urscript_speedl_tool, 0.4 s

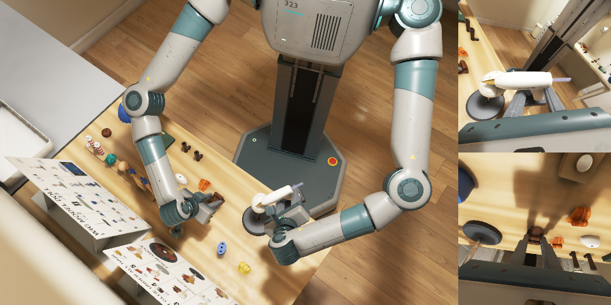R -99 1390 559, 37 80 46, -78 0 63, 33. L 144 1261 525, 14 55 82, 76 -59 27, 43. Base. Camera 1423, -3 88 47, 100 3 0

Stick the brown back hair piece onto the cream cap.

speedl(in_tool([0.000, 0.000, 0.000, 0.00, 0.00, 0.00]), a=5) # right
rq_move(206) # right
speedl(in_tool([0.010, 0.009, 0.005, 0.00, 0.00, 0.00]), a=5) # left
rq_move(173) # left
set_base([0.000, 0.000, 0.000])
